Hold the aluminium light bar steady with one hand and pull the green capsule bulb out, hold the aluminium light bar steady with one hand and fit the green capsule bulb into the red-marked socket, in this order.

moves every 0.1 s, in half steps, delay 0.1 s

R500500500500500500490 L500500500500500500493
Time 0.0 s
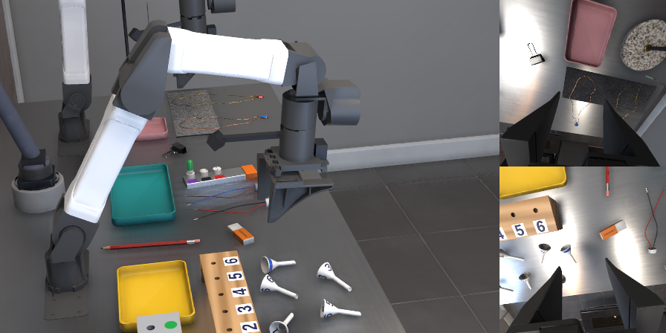C526 R502670555500600501484499599075 L454665697500600499483501599075

R496500514506498501500 L501500487500506496500
R493500538516494505484 L507502466499514490494
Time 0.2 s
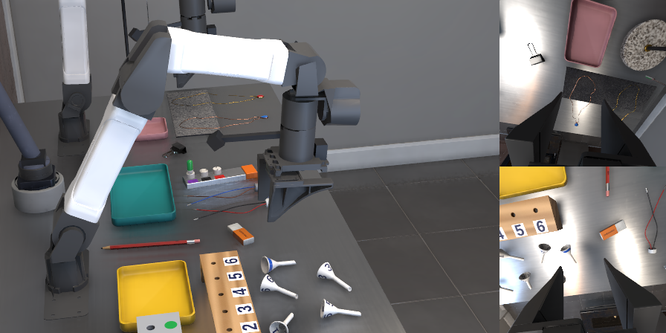C526 R500670551501600500406501534065 L454665696500600499483501599068

R486502564521490508500 L508502441498522485500
R482504590524488510489 L512500420496526479493
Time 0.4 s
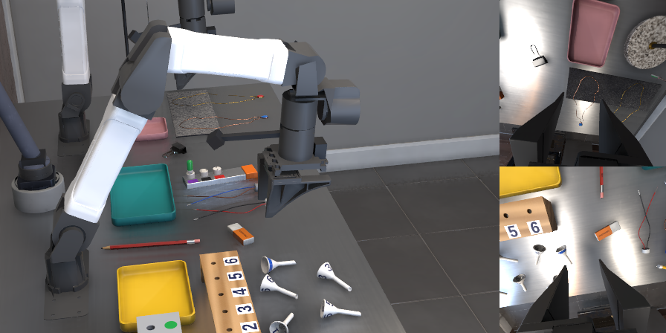C526 R501670559498600507482493598054 L455666693503600498489502599062

R481506603527488510500 L512500409495526478500
R479510607528488512490 L511502406495524478493
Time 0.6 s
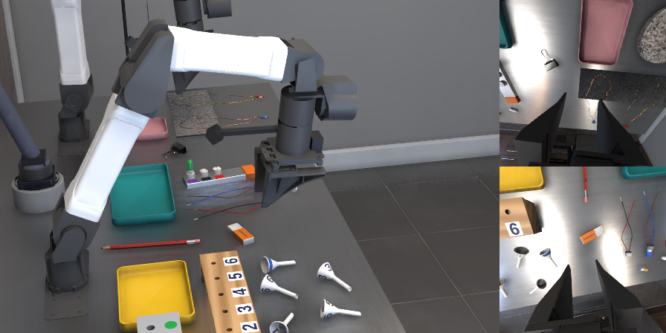C526 R499671569495599515478484596043 L456666684509600497499503600055

R480512610528488512500 L511506406495524478500
R481512611529488511489 L511510406495526478494
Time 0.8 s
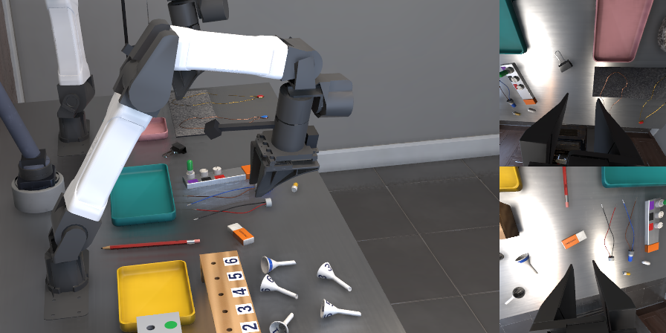C526 R496671579490597524475474593033 L457666675515599495508504600048

R484512610528490508500 L514510405495526478500
R483514607528490508490 L513512407496524479493
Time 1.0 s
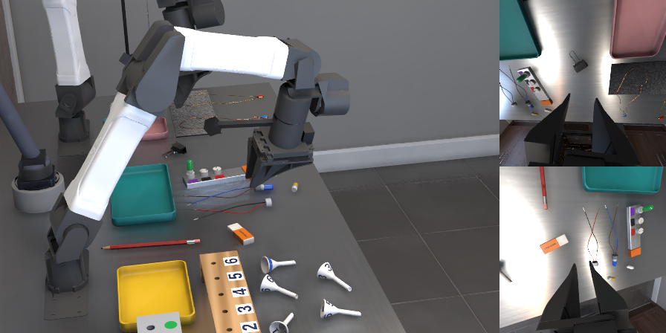C526 R494672589486594532472465589022 L458668666521597491518505598042

R485518608529488511500 L513512407496524479500
R485522608529488511493 L512518409496524479493
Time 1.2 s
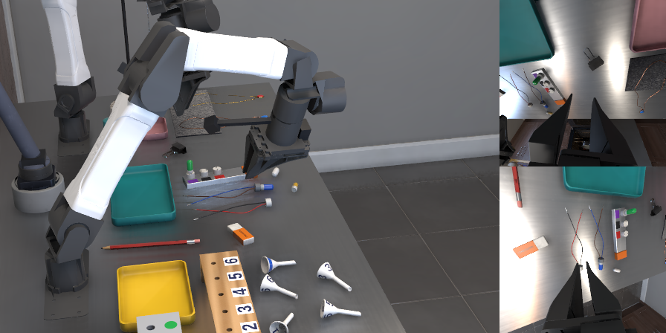C526 R492674599482590540470456585012 L460668657527596487527505596035

R485526608530490509500 L514524408498526480500
R482526606528490508495 L512530409499526483500
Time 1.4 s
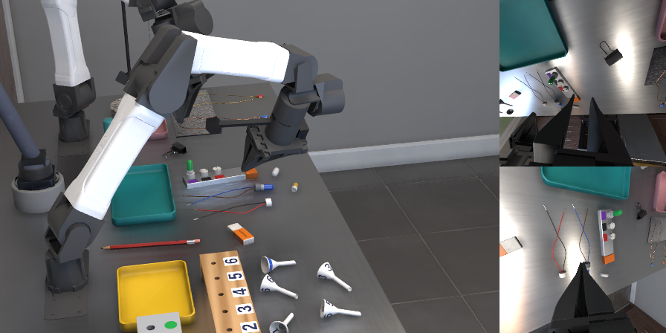C526 R490676609477585547468448579001 L461669648533593483536505593028

R483528600527488510500 L510534415501524484500
R487532590526488511500 L509538428501522484500
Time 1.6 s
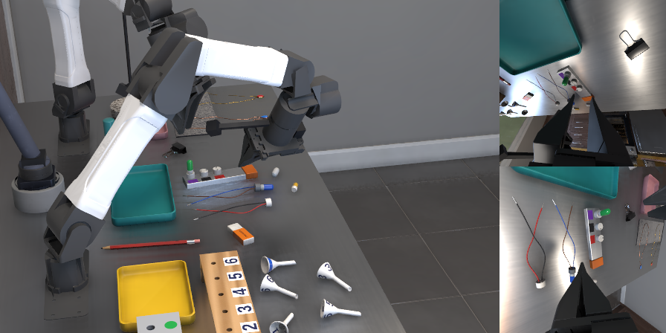C526 R488678618473580554467440573000 L462671638536591478544504590028

R490534574523492509500 L508540441502520485500
R491530556519494507500 L505538458503518488500
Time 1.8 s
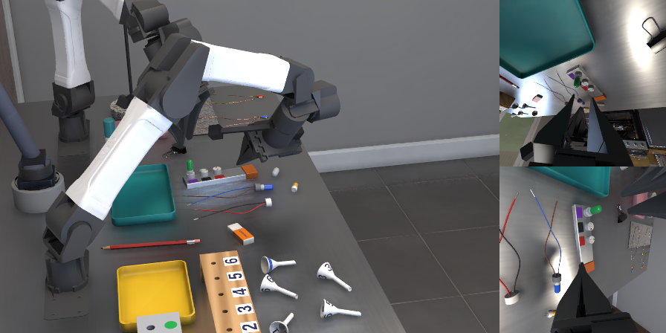C526 R487681626469574559467433566000 L463674631540588475551501586028

R493520538514494504500 L503530476504512493500
hold
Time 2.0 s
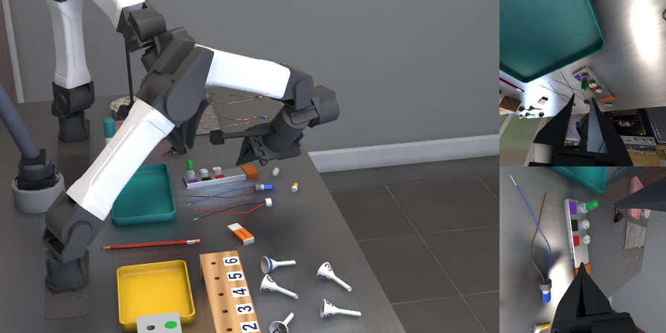C526 R486683631467570563467429562000 L463677628542587473555499583028

R500508512 L501512498
hold
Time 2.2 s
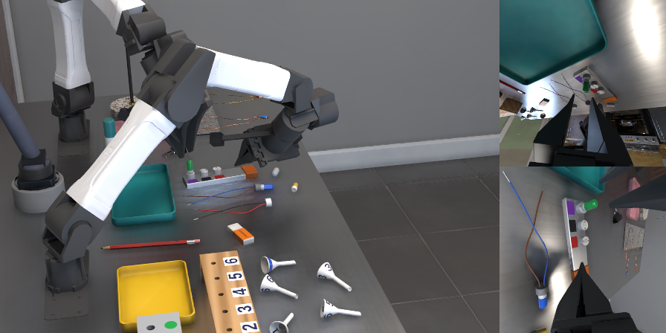C526 R486684631466570563467428561000 L463677627541587473556499583028

hold
R493510515506500501500 L507518500503502499500
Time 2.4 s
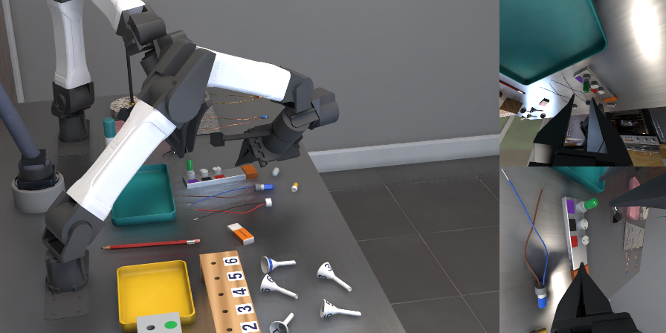C526 R486684632466570563467428561000 L463677627541587473556499583028

R483518524511500502500 L512530500501502503500
R476530523511498505500 L514540499
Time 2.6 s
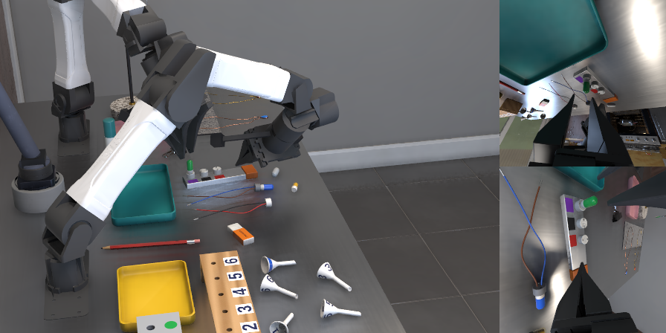C526 R486685633466568565466427560000 L464679627541587473556499583028

R479532515510498504500 L512546503499502502500
R493540503503500499500 L510544504
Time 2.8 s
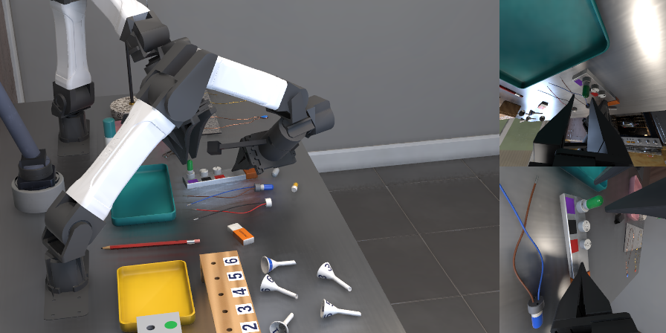C526 R484688635465566566467425558000 L465682627541587473556500583028

R506562483486500492500 L503536502499504502493
R508596460471498487500 L501526498
